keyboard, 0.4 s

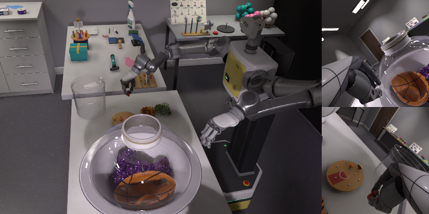R -159 1087 1513, -3 100 -1, -84 -3 -55, 3, tips 16 36 134, 19 61 135, 7 48 68, -11 47 60. L 225 807 810, -35 91 -23, 76 42 49, 8, tips 17 -38 134, 25 -62 136, 7 -63 135, -12 -64 131. Base. Camera 1204, 3 62 78, 100 -5 0

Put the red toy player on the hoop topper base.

R> d4 f34 s70 q6 x3 L> s1
